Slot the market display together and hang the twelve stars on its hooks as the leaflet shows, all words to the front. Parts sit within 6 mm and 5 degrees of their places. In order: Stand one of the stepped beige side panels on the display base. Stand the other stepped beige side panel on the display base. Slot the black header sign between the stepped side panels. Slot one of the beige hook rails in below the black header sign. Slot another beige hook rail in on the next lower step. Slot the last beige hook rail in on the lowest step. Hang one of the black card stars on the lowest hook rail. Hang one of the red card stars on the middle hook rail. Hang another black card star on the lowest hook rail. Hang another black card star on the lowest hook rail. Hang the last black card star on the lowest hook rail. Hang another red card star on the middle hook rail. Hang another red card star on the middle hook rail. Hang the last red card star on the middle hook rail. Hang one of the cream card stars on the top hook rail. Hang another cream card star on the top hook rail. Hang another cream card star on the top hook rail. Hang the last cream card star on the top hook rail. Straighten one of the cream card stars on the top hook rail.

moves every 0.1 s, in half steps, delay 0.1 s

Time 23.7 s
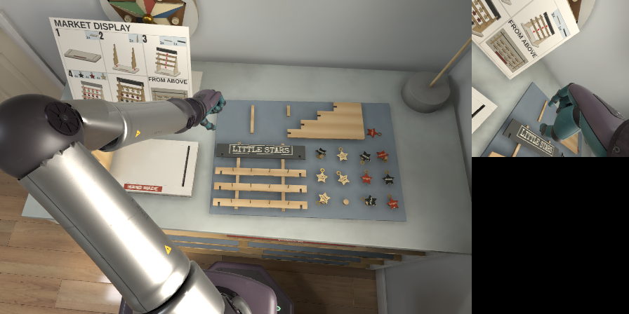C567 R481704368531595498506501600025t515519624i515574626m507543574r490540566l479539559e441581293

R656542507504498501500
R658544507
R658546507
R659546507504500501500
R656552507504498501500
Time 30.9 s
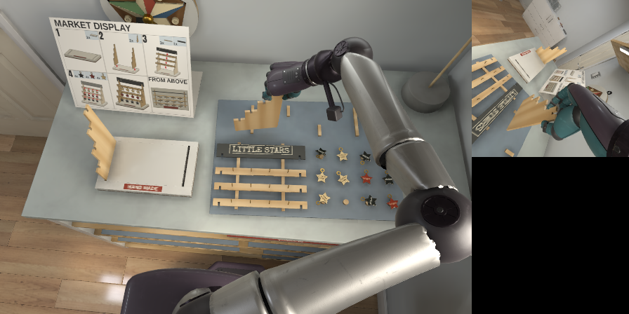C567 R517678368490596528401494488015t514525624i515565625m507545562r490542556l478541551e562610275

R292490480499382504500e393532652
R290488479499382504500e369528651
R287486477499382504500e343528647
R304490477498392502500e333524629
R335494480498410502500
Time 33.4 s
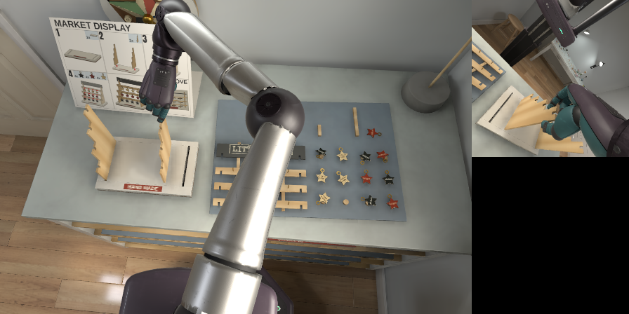C567 R447681360468595494490490401015t514525624i515565625m507545562r490542556l478541551e513621320

R511510495
R518504496
R530500495t502511498
R541500493
R555500491
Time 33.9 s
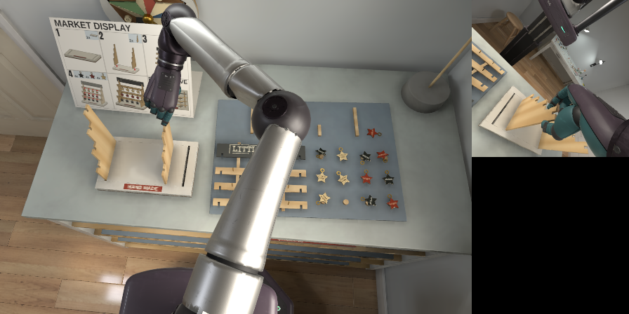C567 R450684359468595495488490401015t514525624i515565625m507545562r490542556l478541551e516622319

R568500491
R576504491e546506479
R578508490
R573512489
R568512491
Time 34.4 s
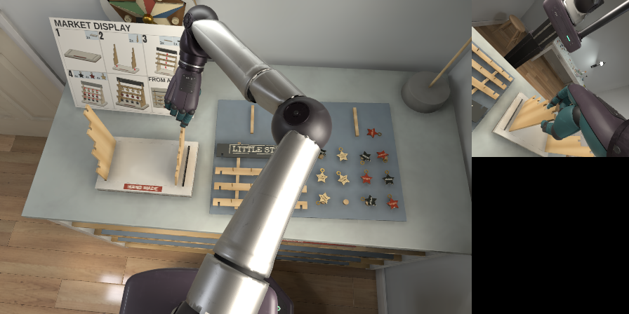C567 R463685358468595495488490401015t515525624i515565625m507545562r490542556l478541551e525622315

R554510492
R539508493
R523506495
hold
hold
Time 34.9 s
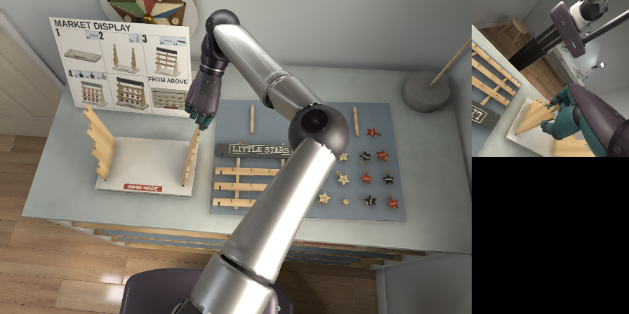C567 R473687357468595495488490401015t515525624i515565625m507545562r490542556l478541551e531622312

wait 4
R500500498
hold
hold
R498498498502496500500
R498496498502494500500
hold
R497496497
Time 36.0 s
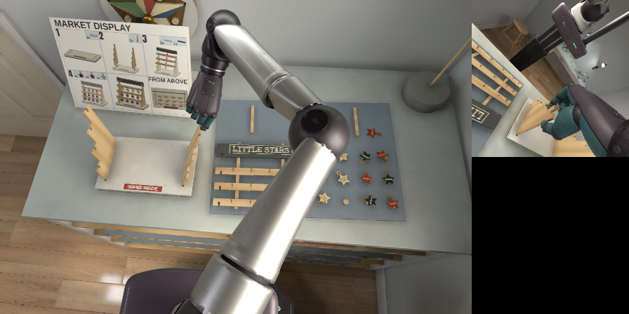C567 R474687357468595495490491401015t515525624i515565625m507545562r490542556l478541551e530622312

R487494499
R475492500
R459490501
R447488502
R441490503
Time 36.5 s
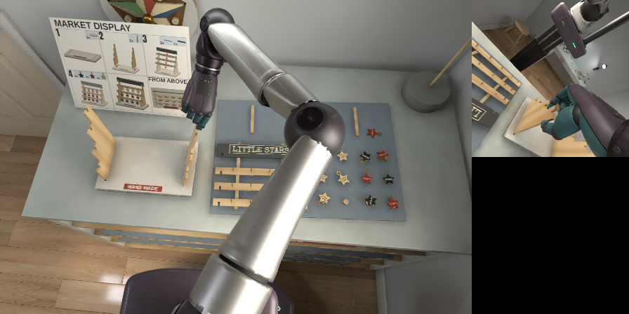C567 R470686357469595494491491401015t515525624i515565625m507545562r490542556l478541551e528621313

R441494503
R457498502
R477498499
hold
hold
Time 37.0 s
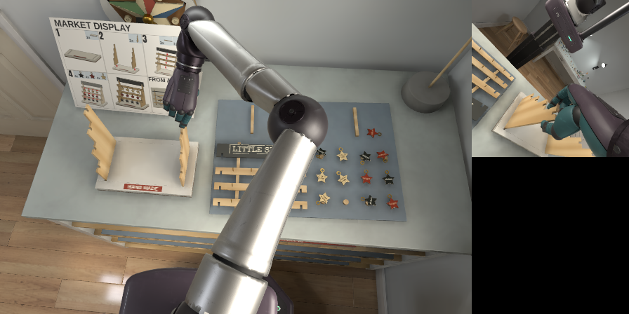C567 R460685358469595494491491401015t515525624i515565625m507545562r490542556l478541551e522621317

hold
hold
R489502498
R480506501
R476510501
R482510502
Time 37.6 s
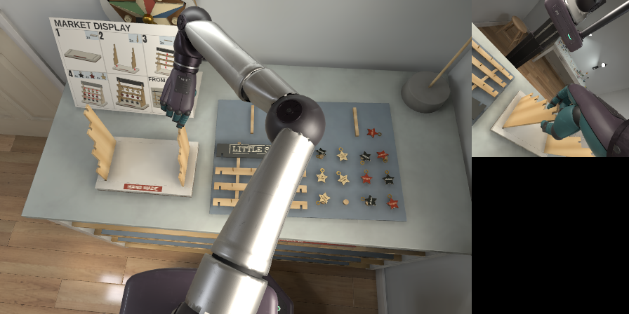C567 R458686358469595495491491401015t515525624i515565625m507545562r490542556l478541551e521622317

R494508499
R503506497
R507502496
hold
R503500497
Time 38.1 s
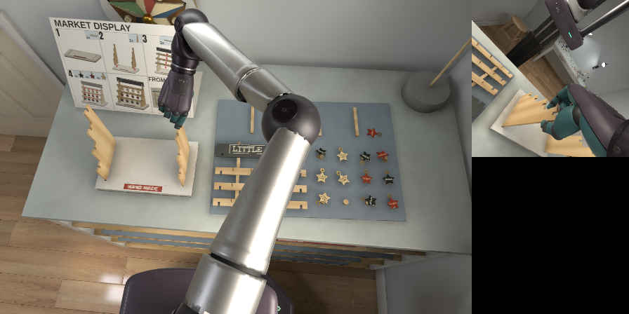C567 R457687359469595495491491401015t515525624i515565625m507545562r490542556l478541551e520622318

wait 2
R501482496502500500500e505498497
R501464496
R499456496
R495462497
R485476497
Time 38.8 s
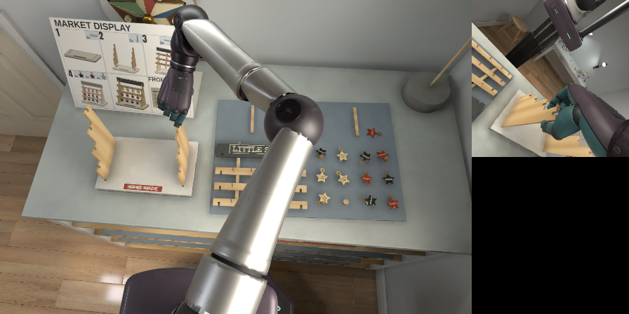C567 R457684358469595495491492401015t515525624i515565625m507545562r490542556l478541551e521621317

R473488500
R461496501
R457500502
R463500500
R473500500
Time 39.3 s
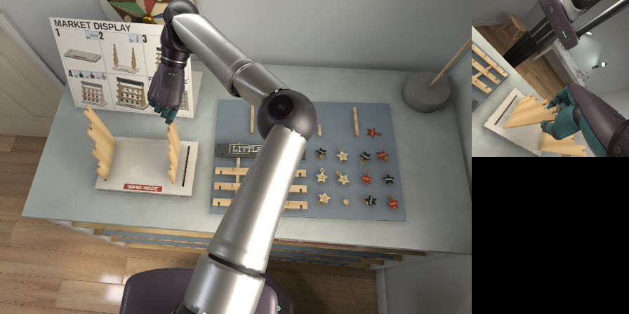C567 R451681359469595495491492401015t515525624i515565625m507545562r490542556l478541551e517620319

hold
hold
hold
hold
hold
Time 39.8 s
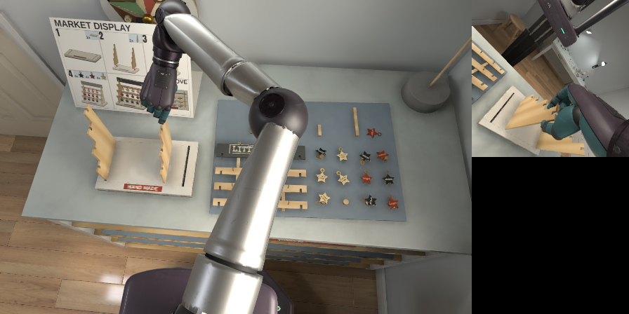C567 R448681359469595495491492401015t515525624i515565625m507545562r490542556l478541551e514620320

hold
hold
R503496497
hold
hold
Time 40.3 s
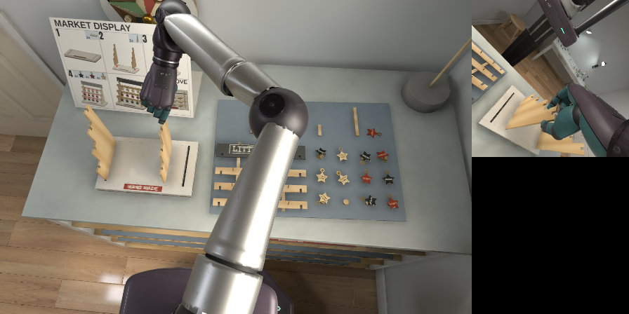C567 R448681359469595495491492401015t515525624i515565625m507545562r490542556l478541551e514620320

R500502498
R498508498
R498512498
R502512498
R510506498
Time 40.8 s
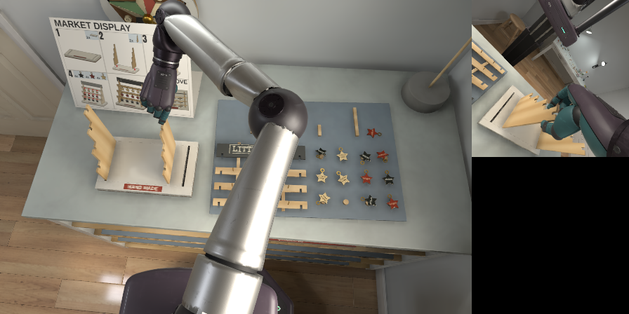C567 R448682359469595495491492401015t515525624i515565625m507545562r490542556l478541551e514621320

R519502496
R532500495
R541500493
R555500491t500511497
R568500491e542504484
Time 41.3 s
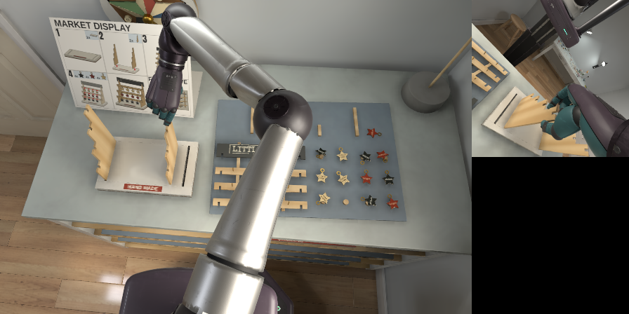C567 R451683359469595495491492401015t515525624i515565625m507545562r490542556l478541551e517621319

R576504491
R578508490
R574512491
R568512491
R554512492
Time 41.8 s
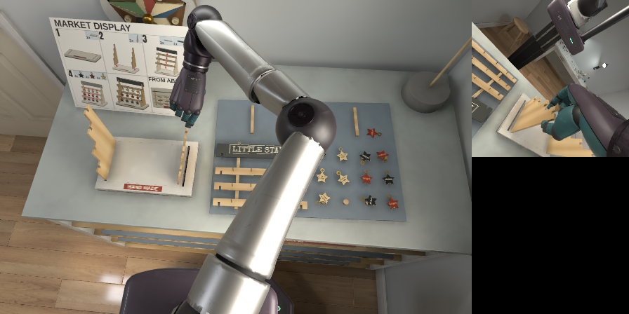C567 R466685358469595496491492401015t515525624i515565625m507545562r490542556l478541551e526621315

R542508494
R526506496
hold
R503500497
hold
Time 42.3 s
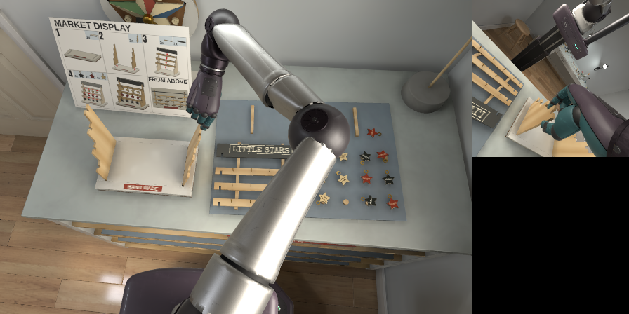C567 R474687357469595495491492401015t515525624i515565625m507545562r490542556l478541551e530621312

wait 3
R500498498
hold
hold
R487494499498498500500
R473490500
R455488500
R445488502
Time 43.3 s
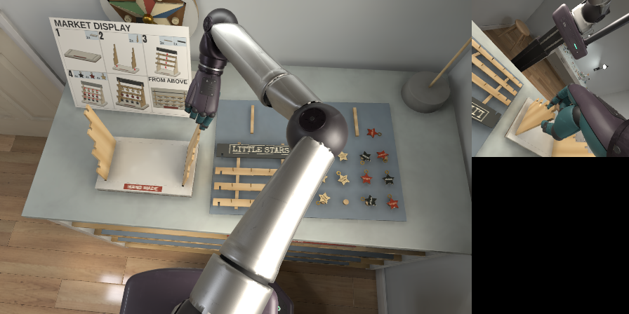C567 R472686357469595494491491401015t515525624i515565625m507545562r490542556l478541551e529621313

R439490502
R441494503
R457496502
hold
R493498497
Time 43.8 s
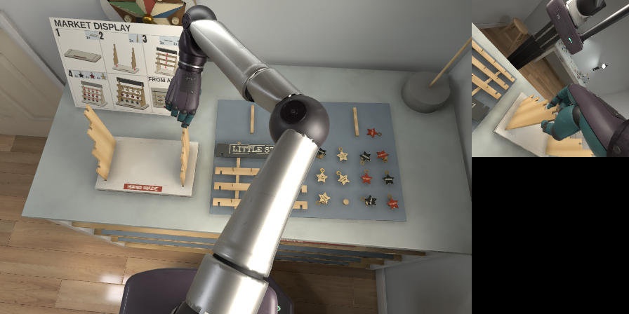C567 R461685358469595494492491401015t515525624i515565625m507545562r490542556l478541551e522621316

hold
hold
R491502498e493514506
R482506500
R476510501
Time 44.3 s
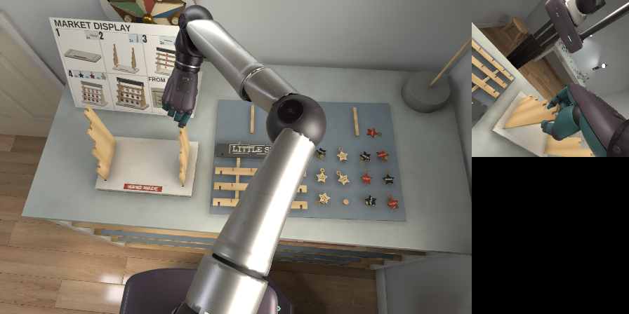C567 R459685358469595494491491401015t515525624i515565625m507545562r490542556l478541551e521621317

R480510503
R492508500
R503506497
R507502496
R507500496
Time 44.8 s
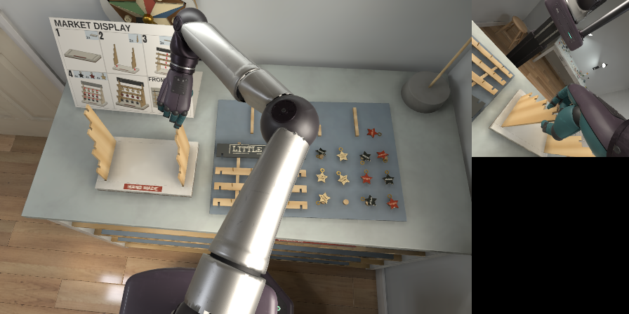C567 R457687359469595494491491401015t515525624i515565625m507545562r490542556l478541551e519623318

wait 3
Rt501508498i501492498
Rt500503500i500497500
Rt500499500i500501500
Rt500497500i500503500
Rt500495500i500505500
Rt500494500i500508500m500499505r500500503l500500503
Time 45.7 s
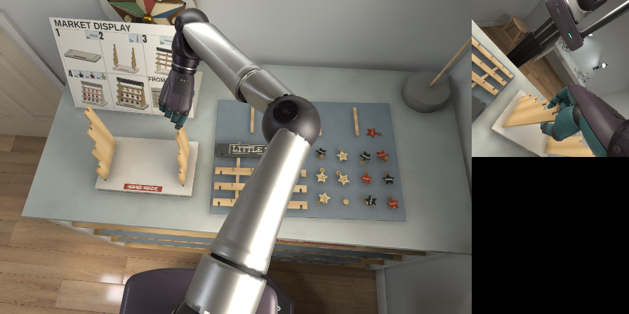C567 R457687359469595494492491401019t515522624i515568626m507545562r490542556l478541551e520623318

Rt500497500m500498507r500499504l500499503
Rt501500500i500503499m499499508r500500505l501498506
Rt500501500m499500506r500499505l500499503
R503498497m500500504r500500503l500500503
R510496498m500500503r500500502l500500502
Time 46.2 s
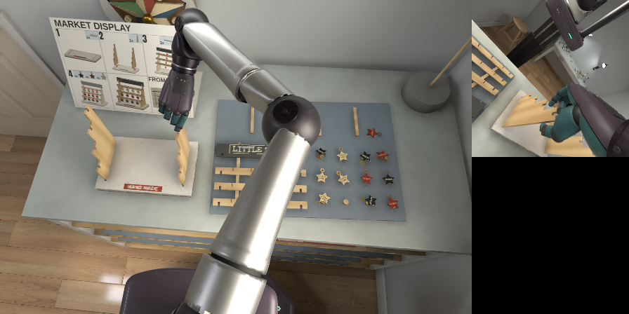C567 R457687359469595494492491401025t515519624i515574625m506544572r490541563l478540556e520623318

R521490495r500500502
R536486494
R554480492l501500501
R568480491r500499501
R572480490
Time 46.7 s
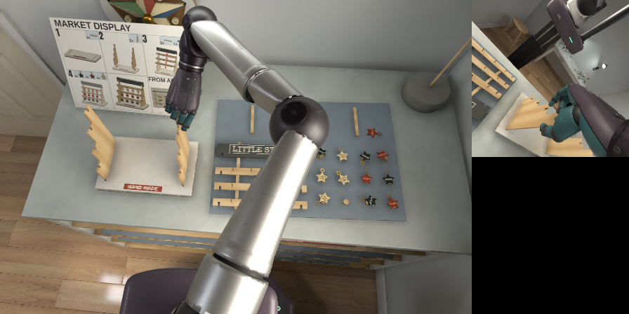C567 R463685358469595494492491401025t515519624i515574625m506543574r490541565l479540559e523622316

R566482491r500499501l500499501
R550486493
R532492495
R518496496
hold
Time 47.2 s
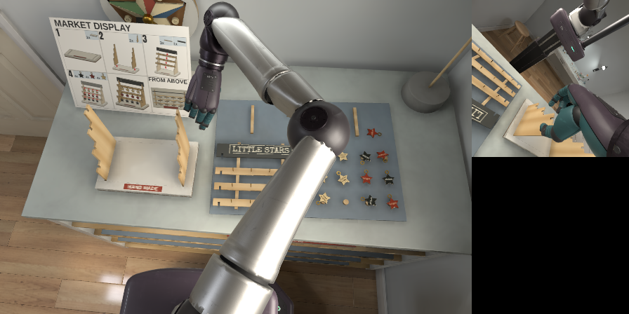C567 R474682357469595494492491401025t515519624i515574625m506543574r490540566l479539560e530619312

hold
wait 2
Rt500497501i500505501m500500504
Rt500487502i501515502m499504522
Rt500477501i504523501m498527543
Rt500475498i507523498m499552543
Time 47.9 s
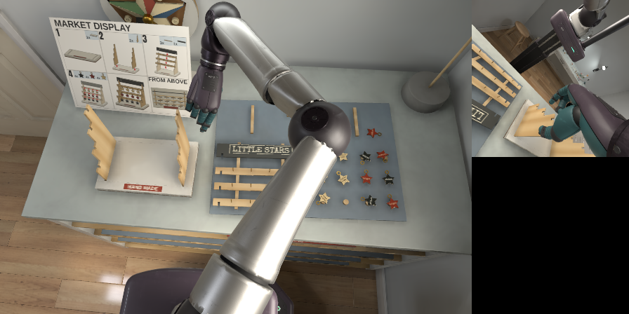C567 R475682357469595494492491401040t515510626i516586627m506544590r490540566l479539560e530619312

Rt500482497i507515497m501552525
Rm502536506
Rm501516500
hold
B500499500
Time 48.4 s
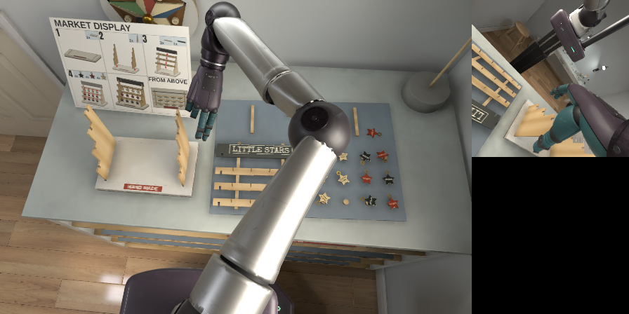C567 R475682357469595494492491401096t515488623i523606624m506605625r490540566l479539560e530619312

B500491500
B500477500
B500462500
B499450500
B499442500
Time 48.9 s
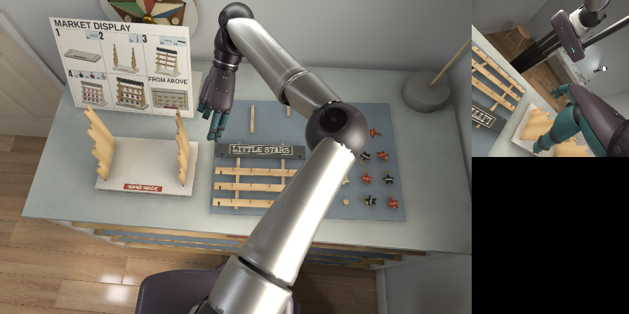C567 R485682356469595494492491401096t515488623i523606624m506606625r490540566l479539560e538619311

B499441500
B500445500
B500454500
B500467500
B500484500
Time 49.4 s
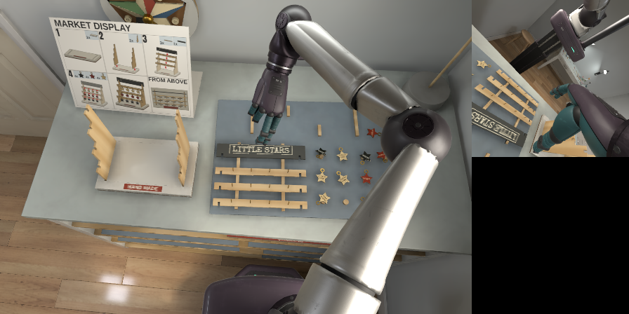C567 R514682353468595494492491401096t515488623i523606624m506606625r490540566l479539560e567619308

hold
hold
hold
hold
hold
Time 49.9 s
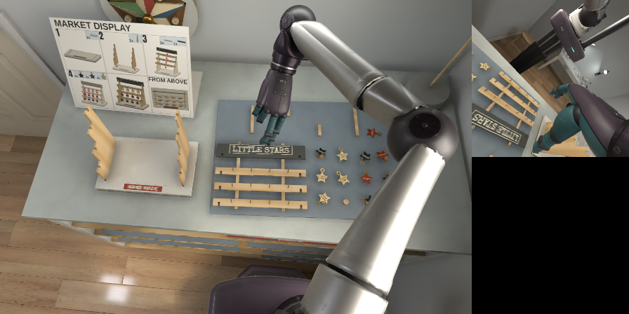C567 R515682353469595494492491401096t515488623i524606624m506606625r490540566l479539560e570619308

hold
hold
hold
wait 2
R500504490t500517502i500484502m500488500
R498508482502500498500
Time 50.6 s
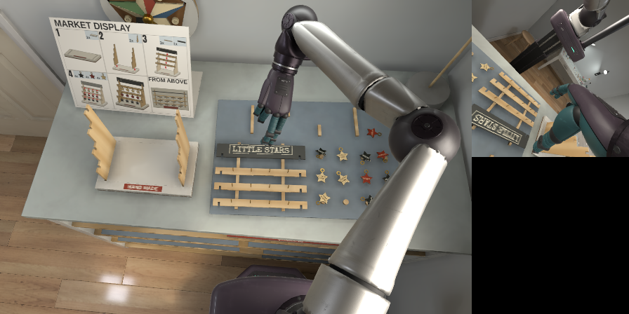C567 R515682353469595494492491401096t515488623i524605624m506605625r490540566l479539560e571619308

R495518468503498493500t500513500i500487500m500489499
R492528455502498489500t500509500i500491500m500488500
R489544441503498485500t500504499i500497499m501488500
R485562436504498481500t500505500i500496500m501495500
R483588453505496476500t500501500i501500500
